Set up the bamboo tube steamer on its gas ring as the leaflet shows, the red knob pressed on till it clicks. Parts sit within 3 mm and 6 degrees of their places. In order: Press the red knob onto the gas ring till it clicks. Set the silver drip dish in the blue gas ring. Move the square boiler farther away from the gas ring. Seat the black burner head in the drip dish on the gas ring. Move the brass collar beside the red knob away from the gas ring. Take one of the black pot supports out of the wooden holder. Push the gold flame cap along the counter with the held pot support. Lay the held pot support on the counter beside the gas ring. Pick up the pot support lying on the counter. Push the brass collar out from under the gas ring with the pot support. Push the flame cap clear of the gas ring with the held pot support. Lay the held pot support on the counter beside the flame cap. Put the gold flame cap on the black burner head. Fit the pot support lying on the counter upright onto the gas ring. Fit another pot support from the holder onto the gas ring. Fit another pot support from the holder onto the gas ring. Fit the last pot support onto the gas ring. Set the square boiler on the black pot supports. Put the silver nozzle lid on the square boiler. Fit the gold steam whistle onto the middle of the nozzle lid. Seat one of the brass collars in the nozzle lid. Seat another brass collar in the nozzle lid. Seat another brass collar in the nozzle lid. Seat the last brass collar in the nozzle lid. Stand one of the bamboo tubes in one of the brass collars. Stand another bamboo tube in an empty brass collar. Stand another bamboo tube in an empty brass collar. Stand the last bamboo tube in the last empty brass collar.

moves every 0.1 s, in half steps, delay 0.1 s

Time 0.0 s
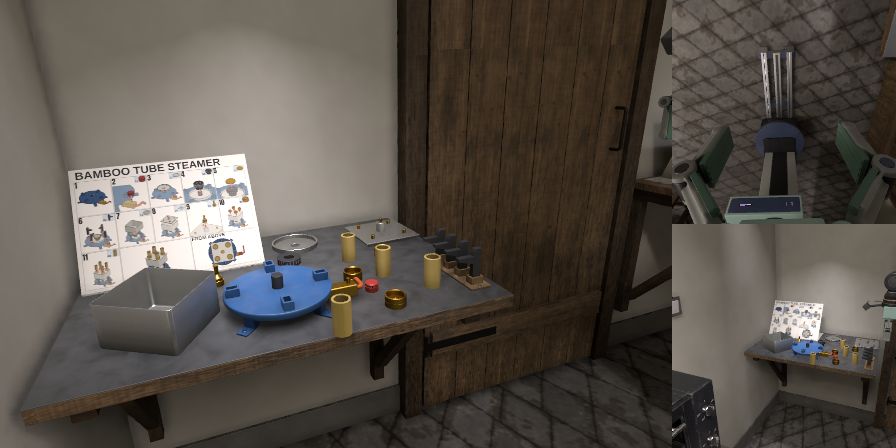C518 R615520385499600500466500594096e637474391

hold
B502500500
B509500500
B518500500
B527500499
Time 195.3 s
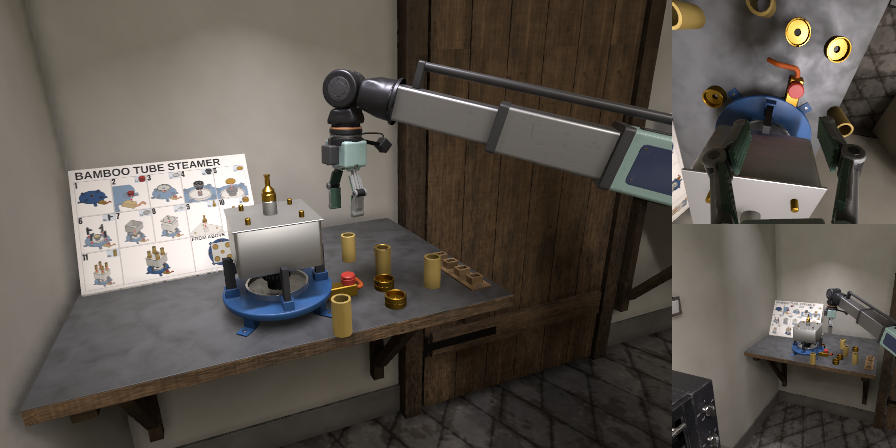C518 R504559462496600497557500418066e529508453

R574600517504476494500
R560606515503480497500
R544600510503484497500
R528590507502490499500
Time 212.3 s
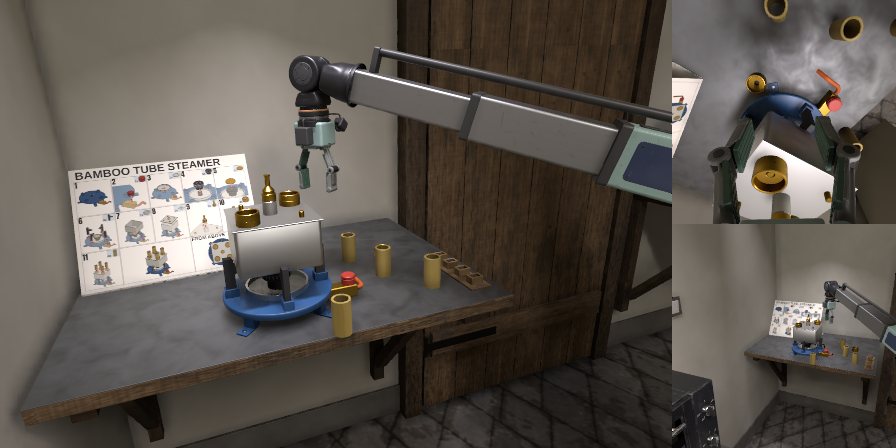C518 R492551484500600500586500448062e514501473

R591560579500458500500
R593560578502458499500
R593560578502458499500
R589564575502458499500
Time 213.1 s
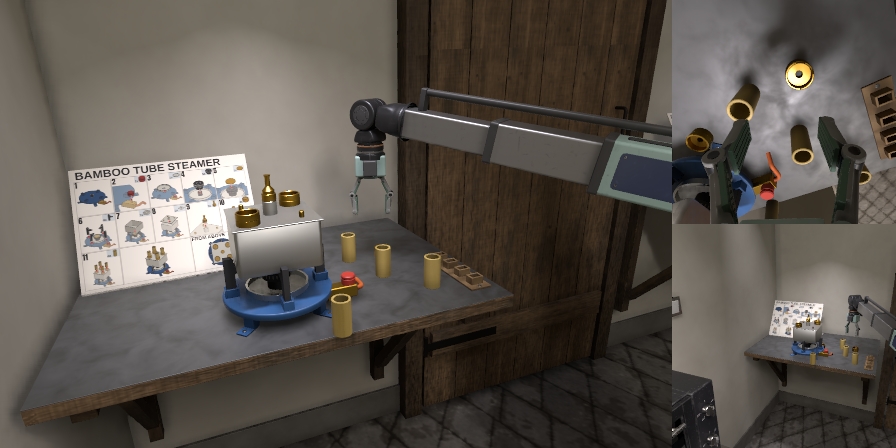C518 R520574508500600499600500492066e538519492

R530588526502482499500
R517570513
R508552506500496500500
R503528501
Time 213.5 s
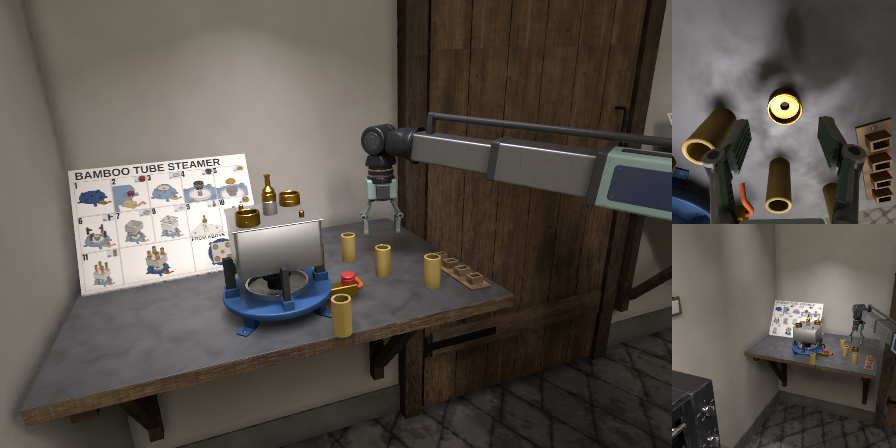C518 R525588512500600500600500502066e544532497

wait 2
R500500500
hold
R500502500
R499514498
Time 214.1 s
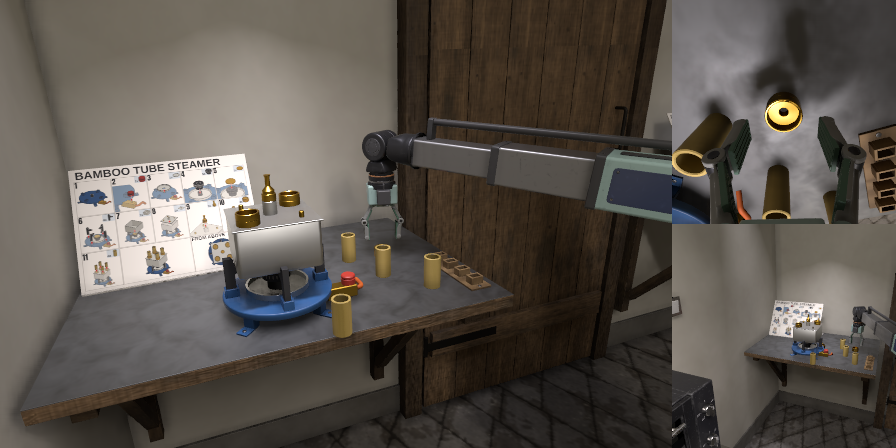C518 R526591513500600500600500502066e545536497

R499528498
R499538498
R500542500
R500536500
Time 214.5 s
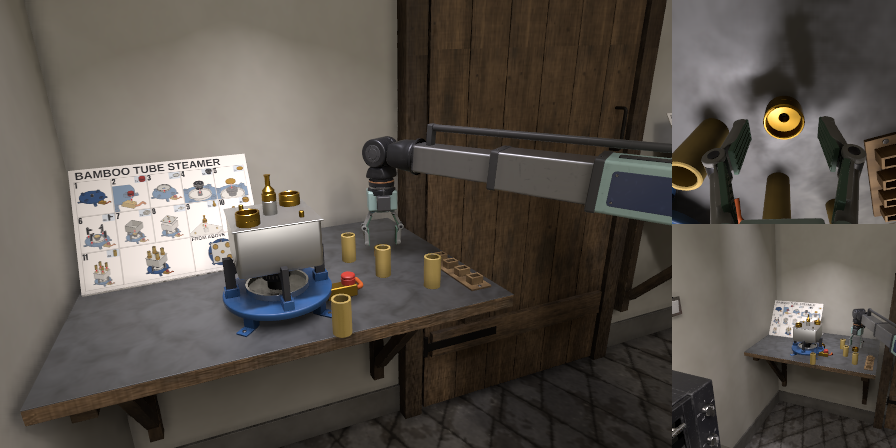C518 R526596512500600500600500502066e545541497

R500528500
R500516500
hold
hold
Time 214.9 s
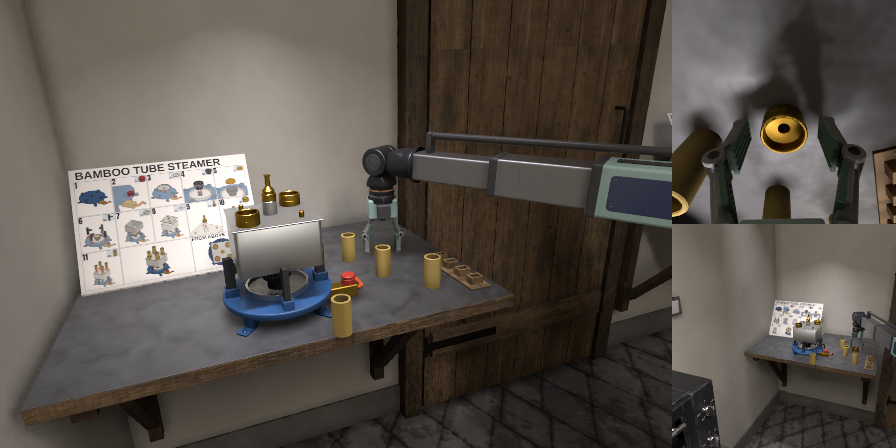C518 R526600512500600500600500502066e545544497

R500500500500500500460
R500500500500500500460
R500500500500500500460
R500500500500500500460
R500500500500500500460
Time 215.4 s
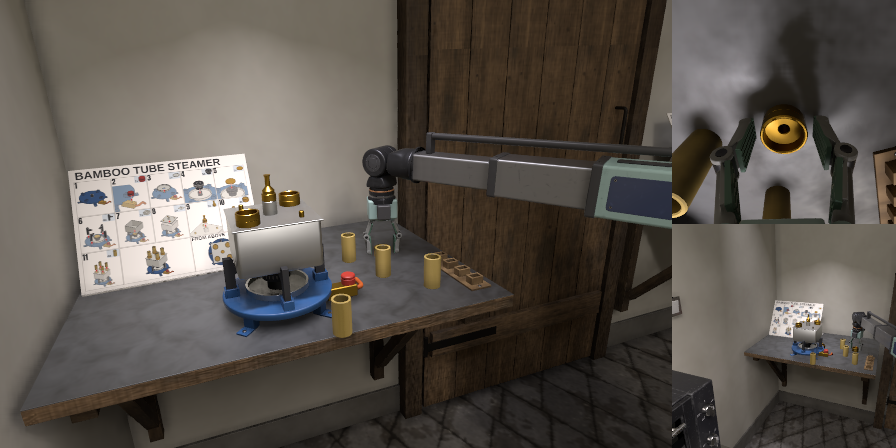C518 R526600512500600500600500502047e545544497

R500502500500500500490
R500502500500500500490
R500502500500500500490
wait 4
R500482500
R497460499
R489428498
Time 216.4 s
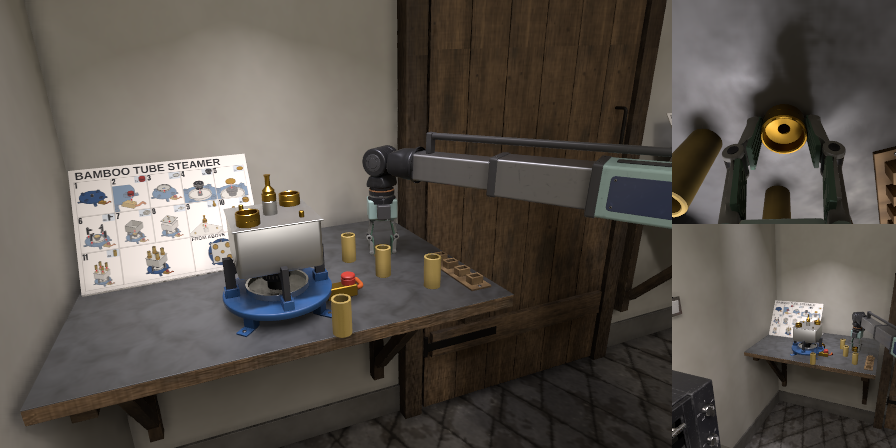C518 R526600512500600500600500502043e545543497

R477406493
R456396488
R435398482
R414412477
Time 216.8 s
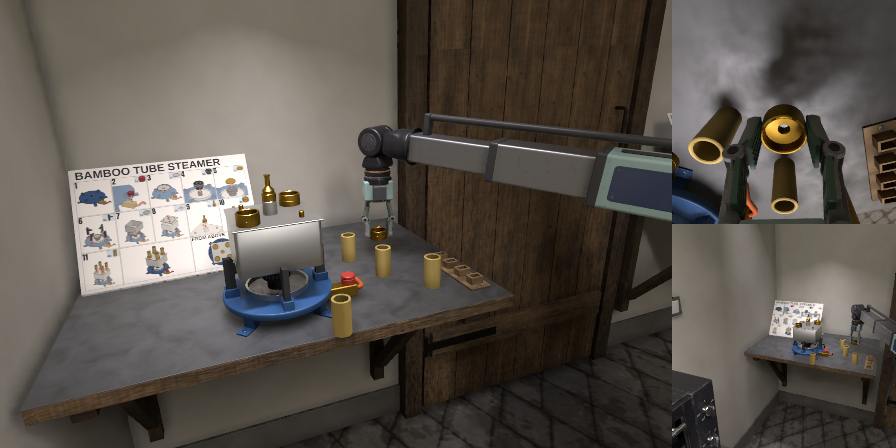C518 R521583511500600500600500502043e539527495

R400424473
R390436470
R386444470
R383448468
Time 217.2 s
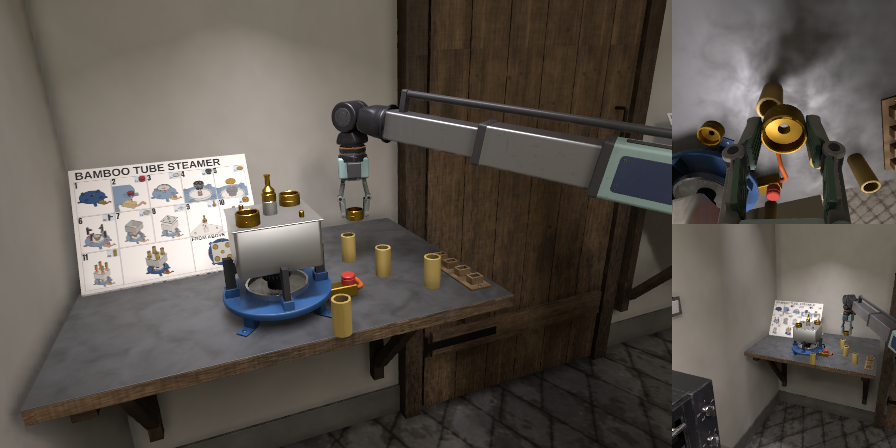C518 R506571507500600500600500502043e526518493

R383448468
R385448468
R385450466
R387450461
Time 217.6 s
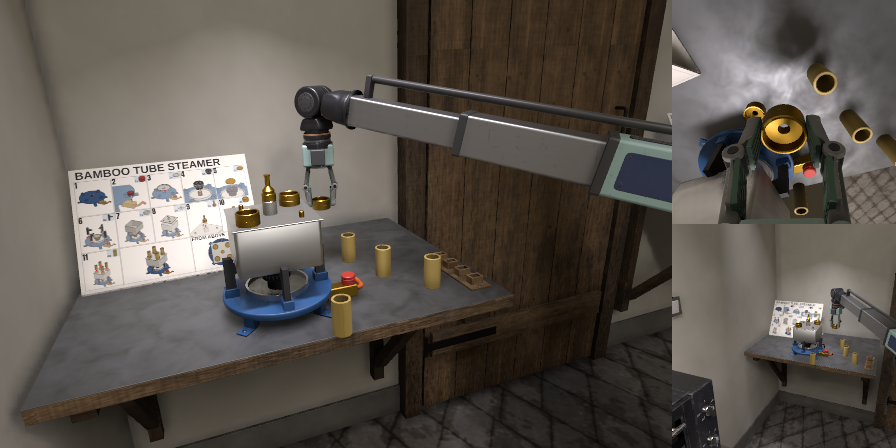C518 R486562502500600500600500502043e507510489

R391448453
R399446440
R409448428
R424450410
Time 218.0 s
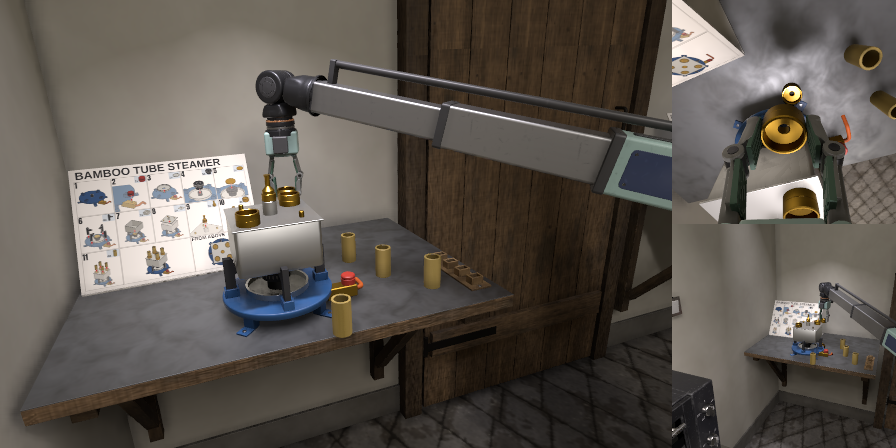C518 R466553494500600500600500502043e488501483

R438452399
R451456390
R460464389
R467480399
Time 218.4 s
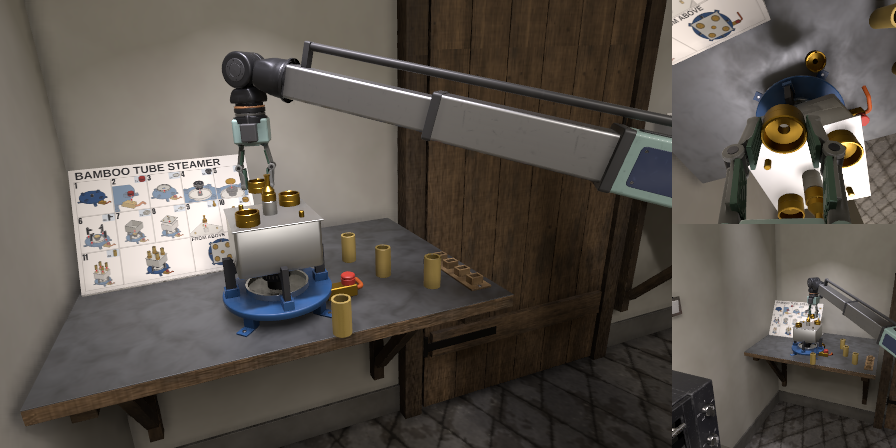C518 R454544475500600500600500502043e475492464

R474496414
R484514442
R491524469
R496520489
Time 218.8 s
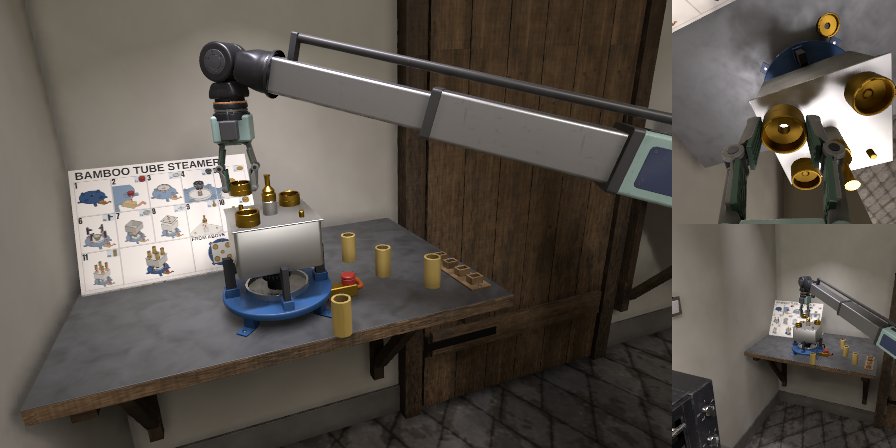C518 R449544461500600500600500502043e472493453

hold
hold
hold
R503512501
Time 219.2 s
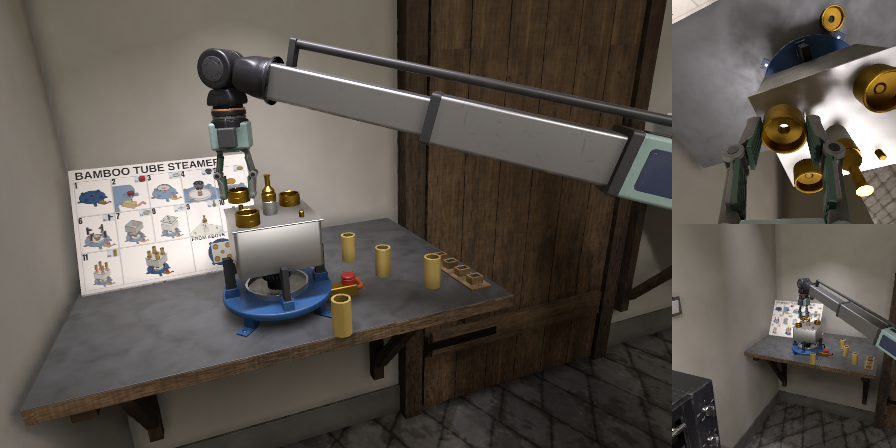C518 R449546460500600500600500502043e472495453

R503522501
R503528501
R501526502
R501516502
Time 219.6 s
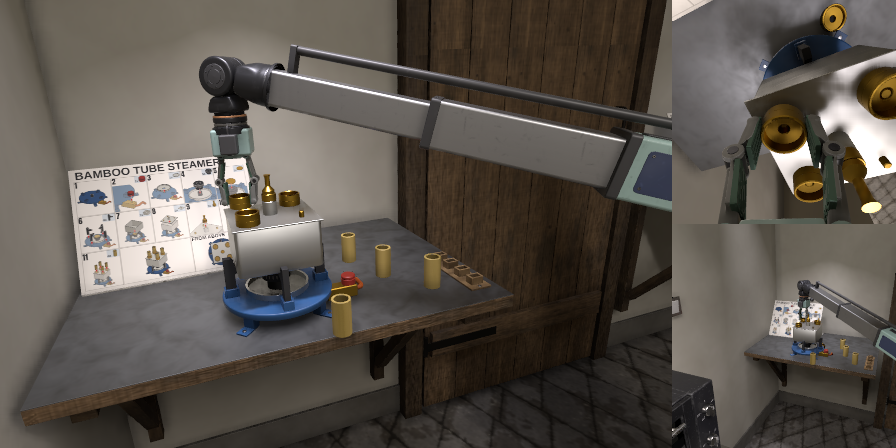C518 R449550460500600500600500502043e473498453

hold
R500502500
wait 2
R500502500500500500517
hold
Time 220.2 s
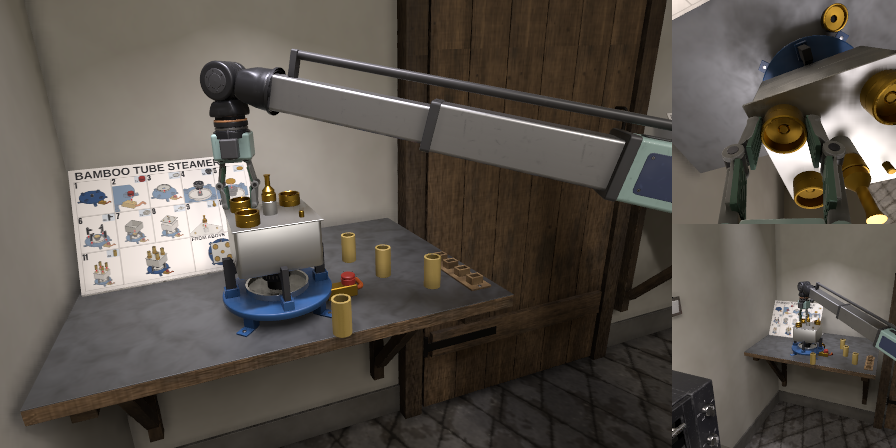C518 R449551460500600500600500502044e473499453

hold
hold
R500488500
R500470500
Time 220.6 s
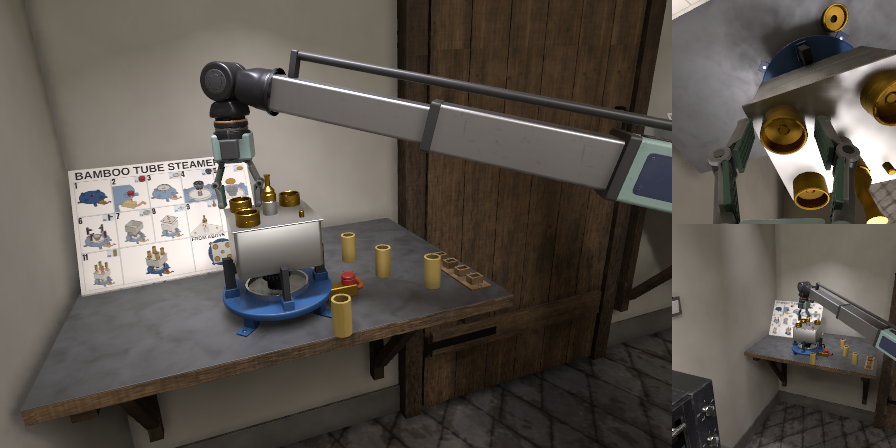C518 R450551460500600500600500502060e473499453

R501458515500494500500
R500460542500484500500
R503486569500472500500
R510518583500462500500
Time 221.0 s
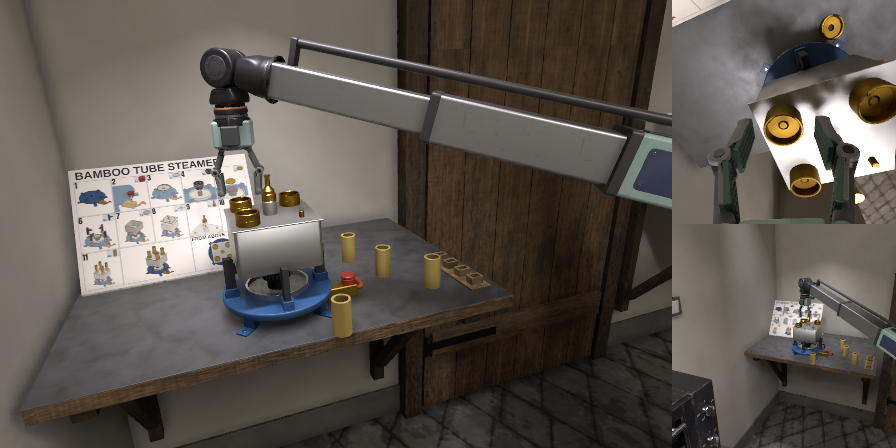C518 R450545464500600500600500508060e473494455

R522544581500456500461
R533556571500454500500
R542556562500454500500
R548554553500454500500
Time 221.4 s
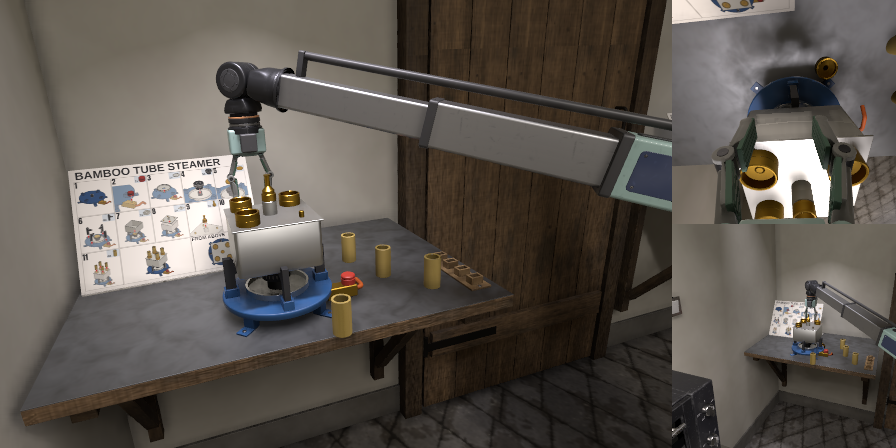C518 R454553479500600500593500536035e477501470

R553554549500454500500
R556552546500452500500
R557552542502452499500
R559556541502452499500
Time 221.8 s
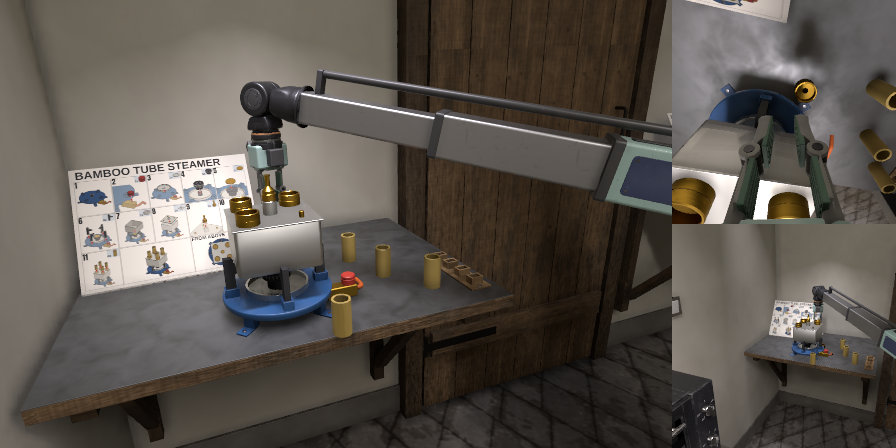C518 R464562487500600500579500561021e486509477

R558564539500454500500
R556572540500454500500
R548584534500456500500
R534596524500460500500
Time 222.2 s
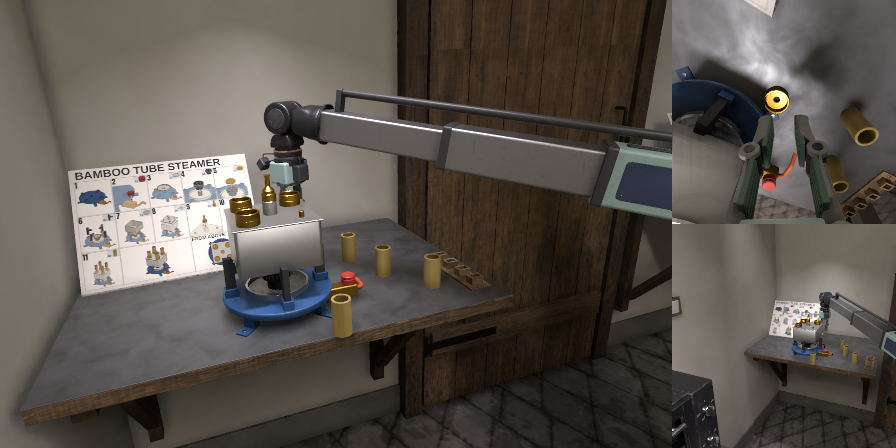C518 R474574494500600500559500581021e496521483

R518594511500470500500
R508582497
R499558484
R495534472
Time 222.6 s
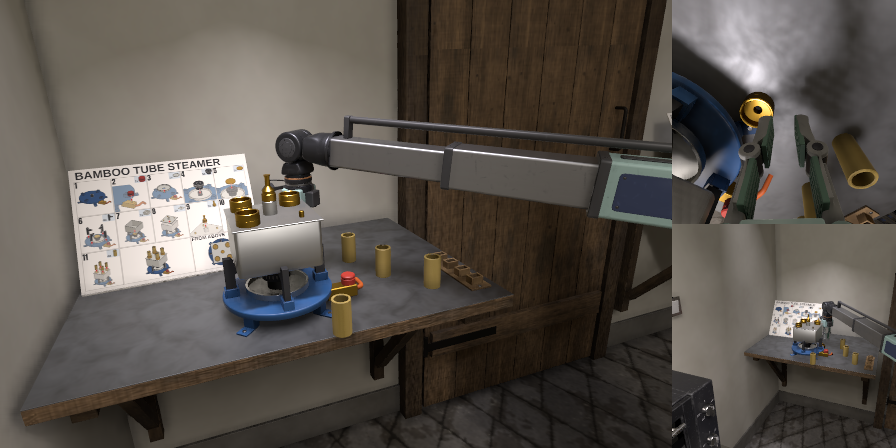C518 R476588495500600500548500588021e498531484

R495514474
hold
R500502494
hold
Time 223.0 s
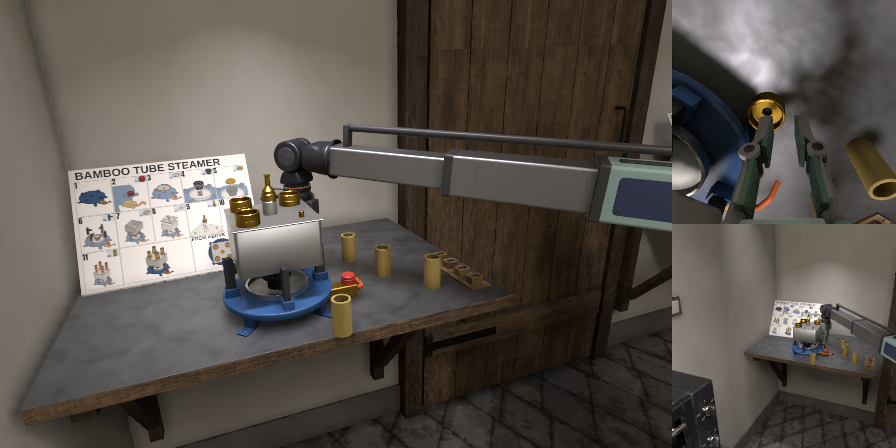C518 R475591491500600500548500588021e497535480

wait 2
R499512498
R499522496
R499532496
R499534498
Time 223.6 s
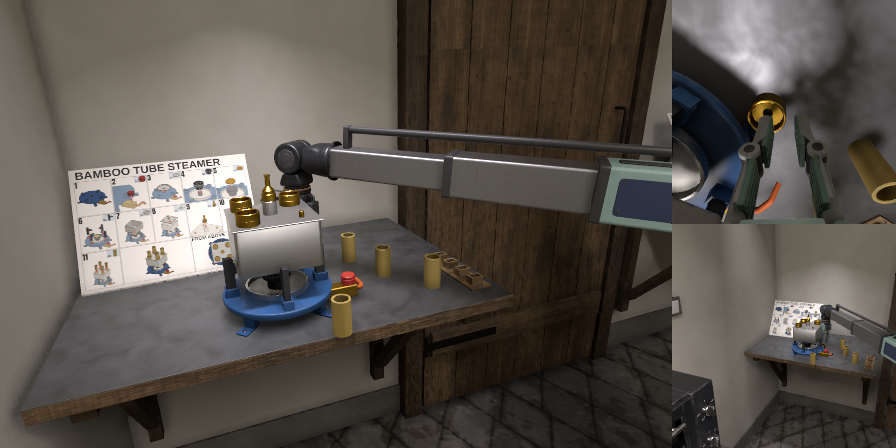C518 R475593491500600500548500588021e497538480

R500530500
R500522500
R500512500
hold
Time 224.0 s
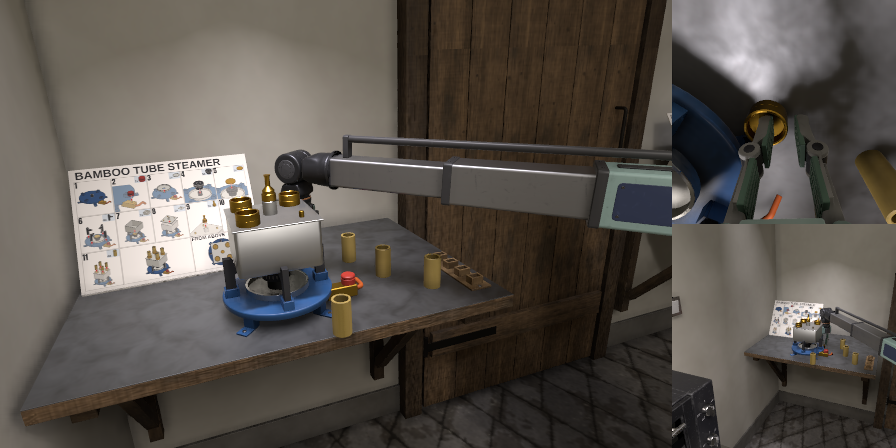C518 R475598491500600500548500588021e497541480

hold
R500500500502500499479
hold
hold
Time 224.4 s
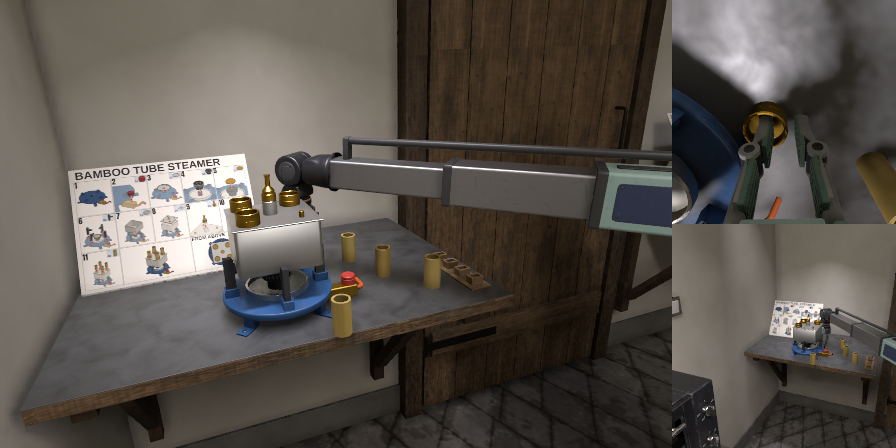C518 R475598491500600500548500588010e497542479

hold
hold
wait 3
R501484508
R503466514
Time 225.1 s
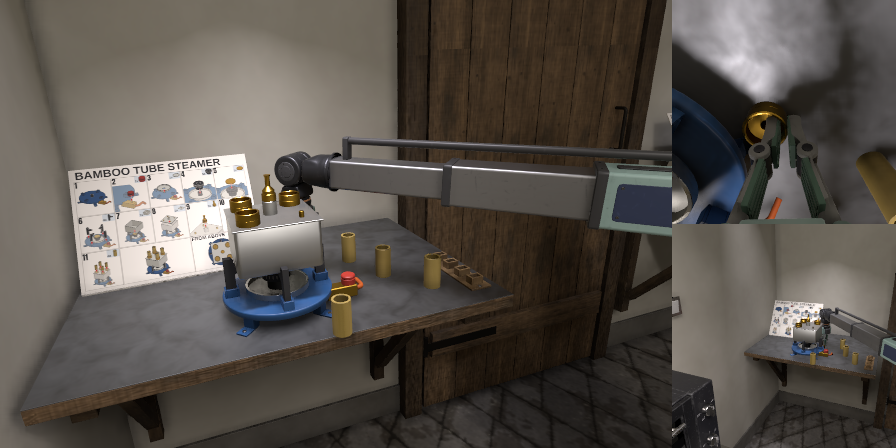C518 R475598491500600501548499588007e497542479

R505440520
R505422520
R503398516
R501382510
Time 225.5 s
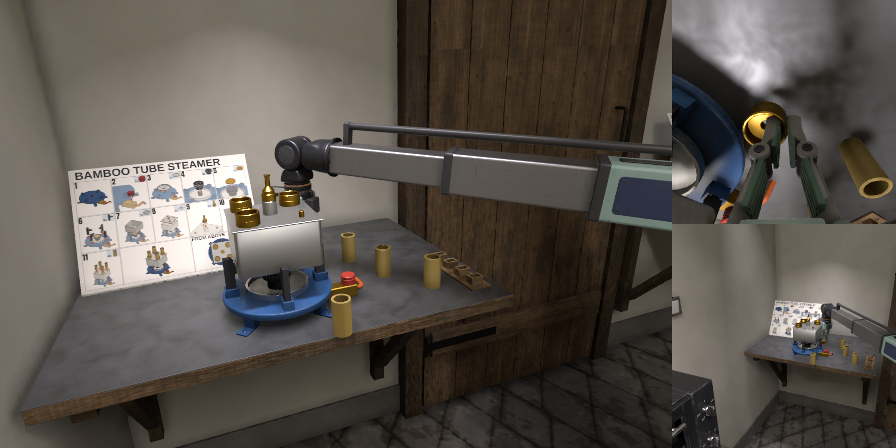C518 R476586494500600501548499588007e498531482

R501370504
R502368499
R502370493
R503370484
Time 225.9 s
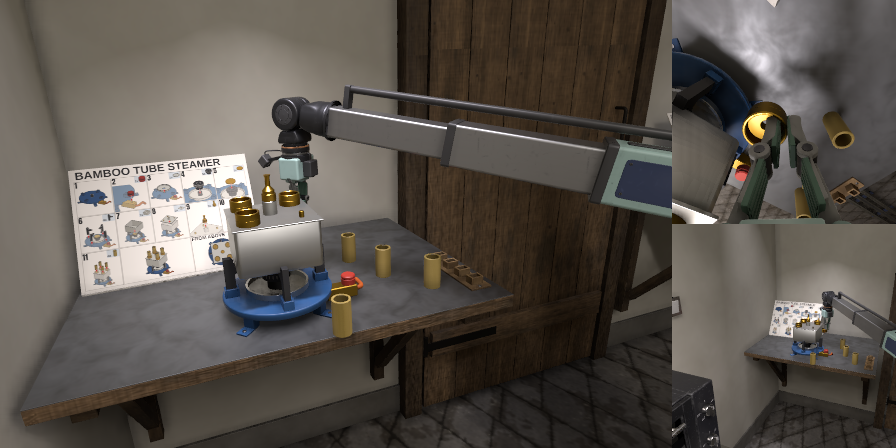C518 R476566495500600501548499588007e498515483

R506374468
R508380451
R513400426
R515422404
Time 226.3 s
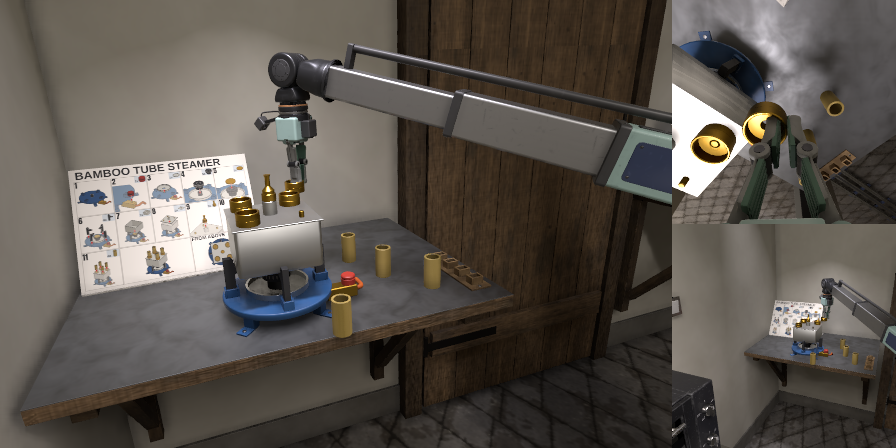C518 R477542487500600501548499588007e499492476

R518454386
R519478377498500501500
R520500375
R521512376
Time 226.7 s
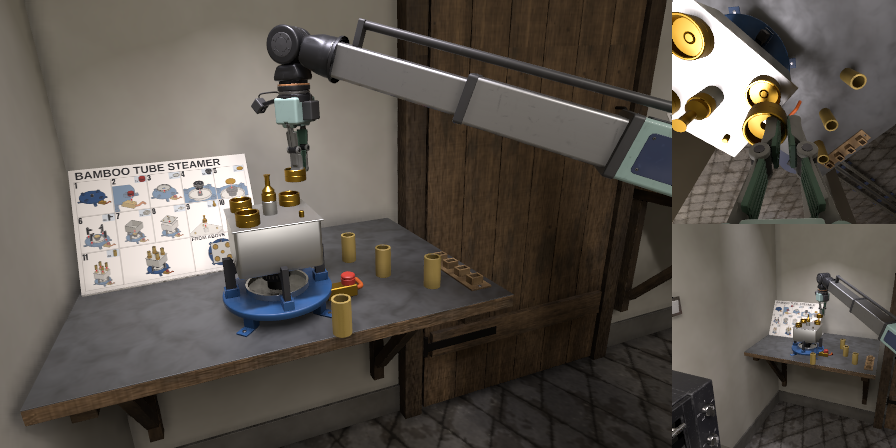C518 R480536469500600501548500588007e501487462

R519524390
R516530410
R508536442
R505534471
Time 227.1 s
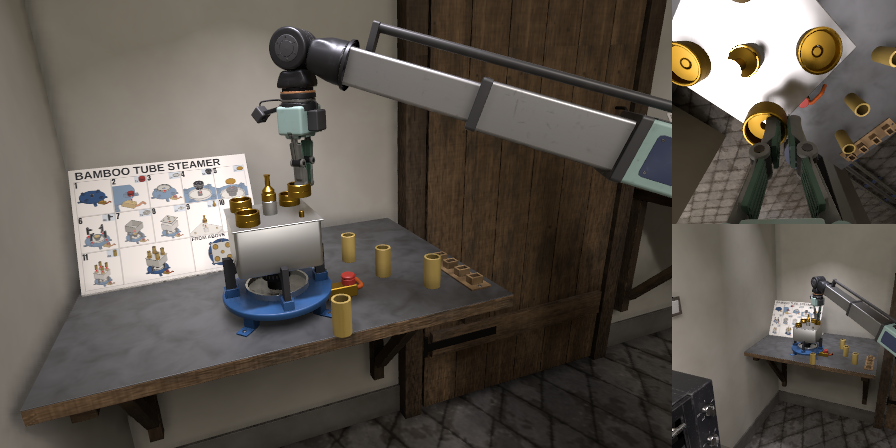C518 R483540451500600500548500588007e506490445

R501524489
R501510497
hold
hold
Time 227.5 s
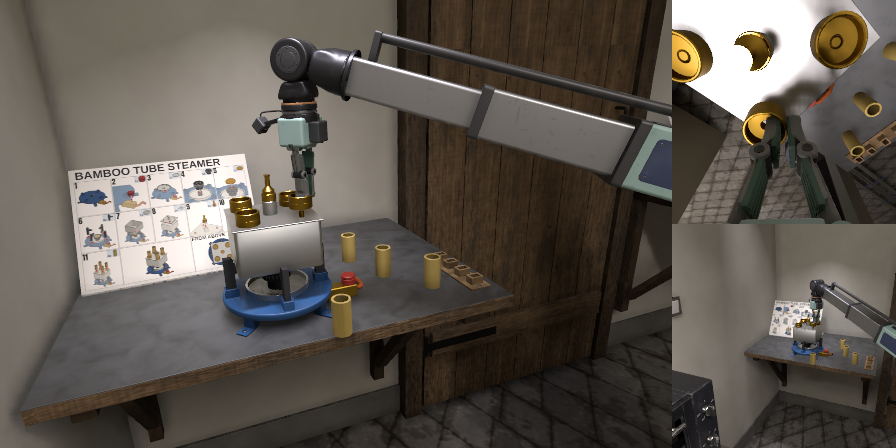C518 R483544448500600500548500588007e506494441

R500504500502500499500
R500510500504500499500
R500518500
R500520500
R501520502
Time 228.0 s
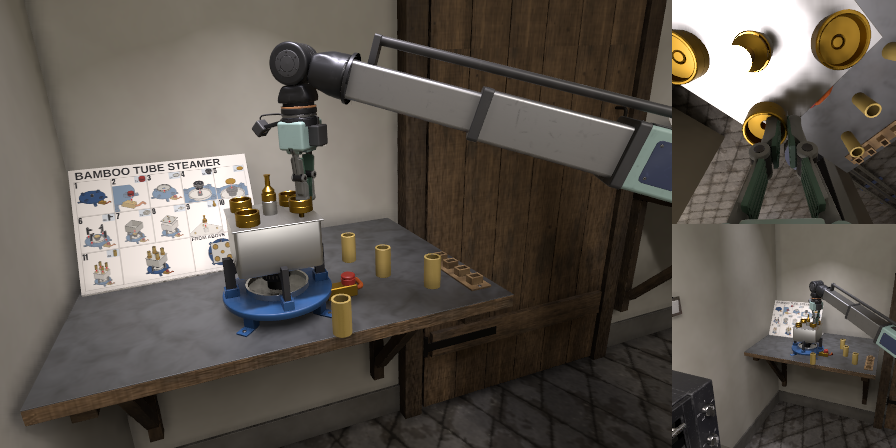C518 R483546448500600502548498588007e506496441

R500518500
R500512500
hold
hold
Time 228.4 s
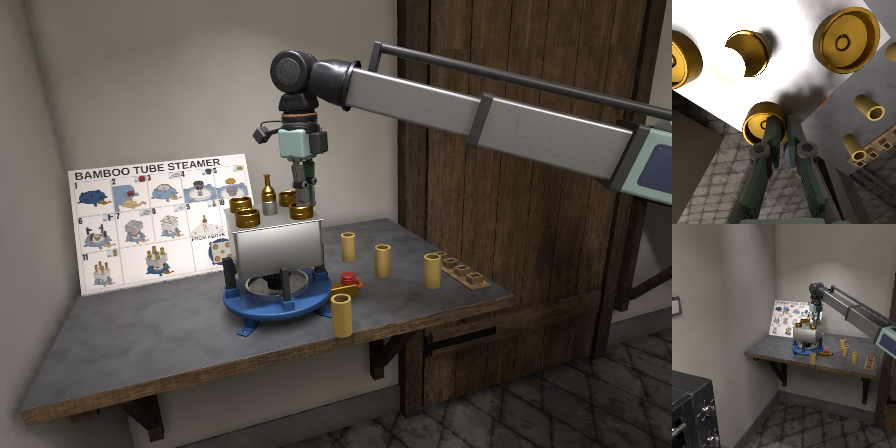C518 R483549448500600502548498588007e506498441

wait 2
R500502500502500499510
R500502500502500499508
hold
R500502500500500500500
hold
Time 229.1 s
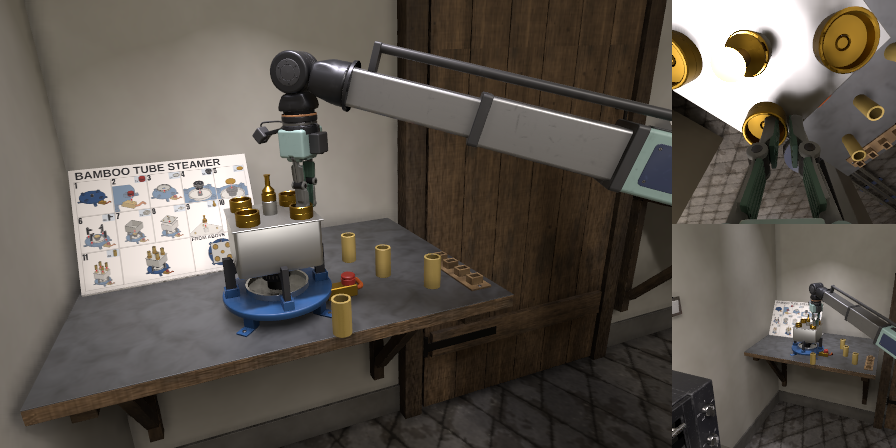C518 R483549448501600502548498588015e506499440

hold
R500488500
R500470500
R511460482
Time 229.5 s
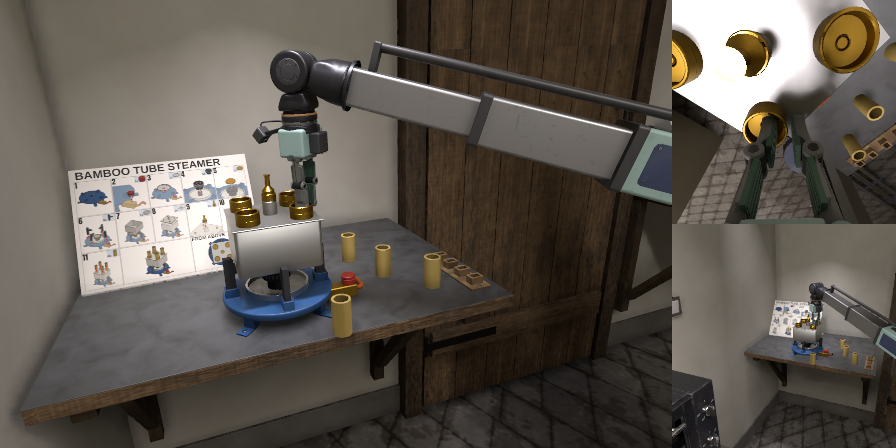C518 R483547448500600502548498588015e506497440

R529464450
R547484416498500501540
R560508397498500501540
R557544400498500501540
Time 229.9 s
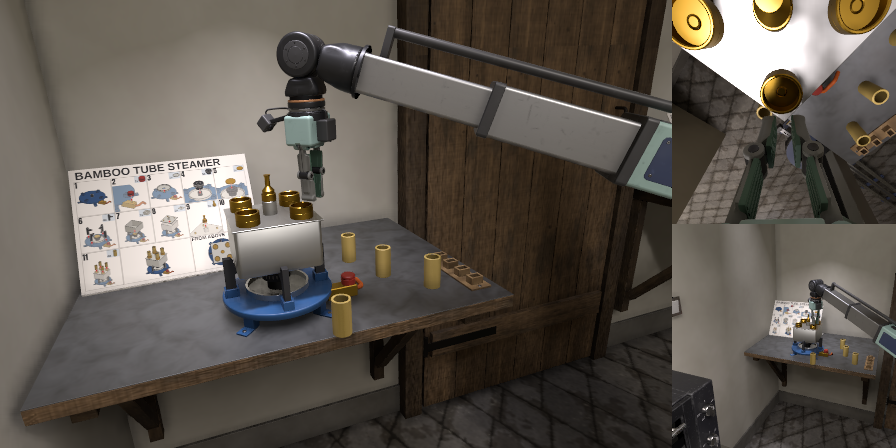C518 R489543439500600502548499588015e510493434

R545578417498500501540
R532606440498500501530
R522622461
R515622476497500499500
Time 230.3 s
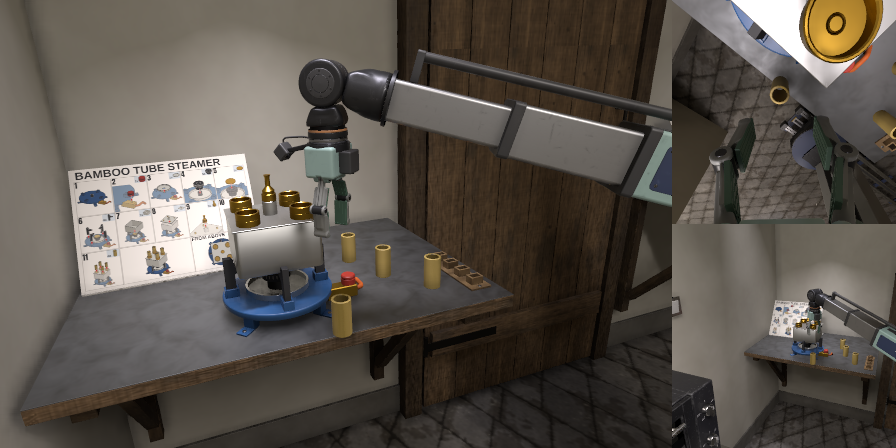C518 R497559425500600501548499588058e521508420

R508612487
R502590493
R501566497
R500540500
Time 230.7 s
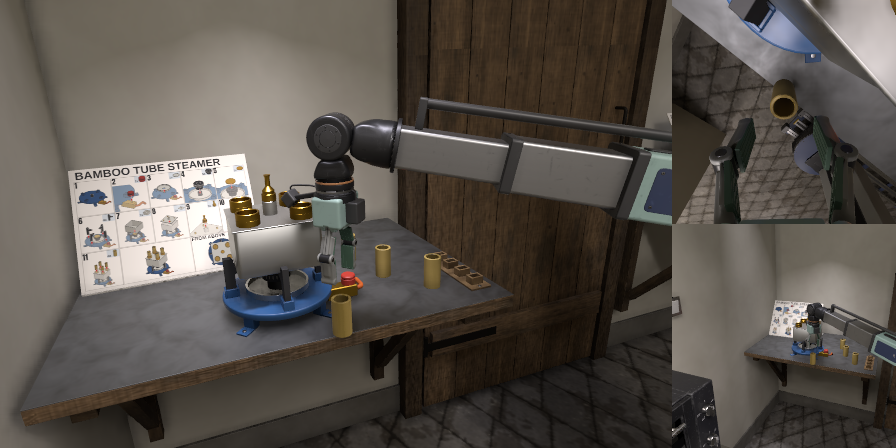C518 R498575423500600500548500588058e522521419

R500520500
hold
hold
hold
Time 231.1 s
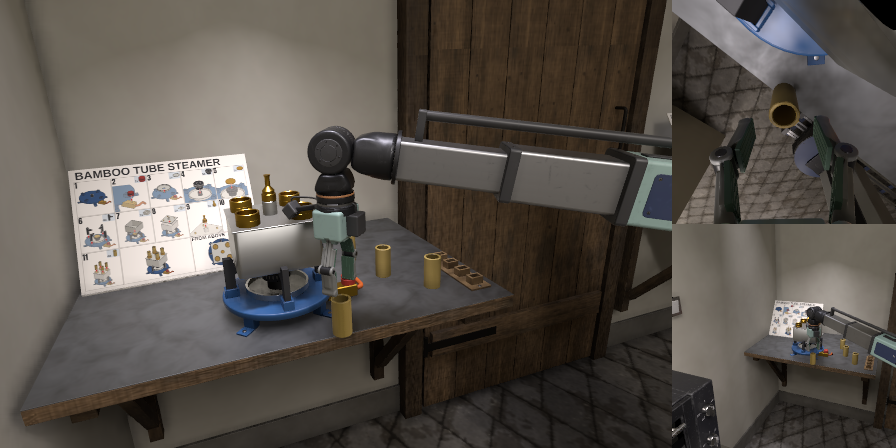C518 R498579423500600500548500588058e522526419

R500518500
R502536499
R500554500
R500558500
R500552500
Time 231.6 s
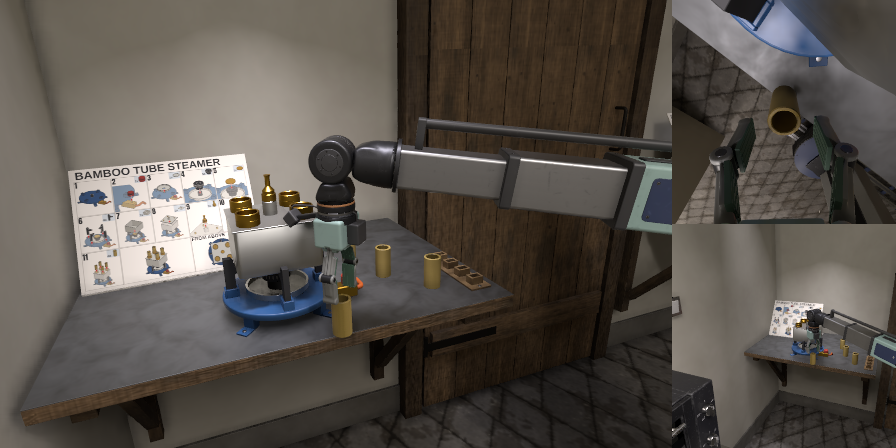C518 R498585423500600500548500588058e522532418

R500538500
R500522500
hold
hold
